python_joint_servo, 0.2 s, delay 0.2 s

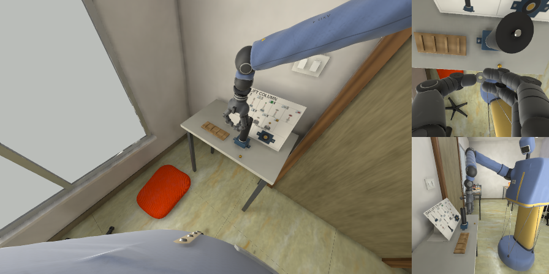R joints 117 12 -123 105 -58 18 -67, 716 38 189, 0 0 -100, -39 -92 0, 10, tips 0 -19 159, 15 14 160, -15 14 161. Torso joints 669. Base. Camera 133 21 723, 64 20 -74, 30 -95 0
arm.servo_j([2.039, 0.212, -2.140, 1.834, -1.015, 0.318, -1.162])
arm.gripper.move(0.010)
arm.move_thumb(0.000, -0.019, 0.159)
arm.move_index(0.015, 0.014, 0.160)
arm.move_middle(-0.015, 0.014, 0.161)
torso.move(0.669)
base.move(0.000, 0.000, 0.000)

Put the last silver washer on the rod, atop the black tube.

arm.servo_j([2.101, 0.280, -2.165, 1.807, -1.042, 0.393, -1.264])
arm.gripper.move(0.000)
arm.move_thumb(0.000, -0.013, 0.155)
arm.move_index(0.015, 0.008, 0.157)
arm.move_middle(-0.015, 0.008, 0.158)
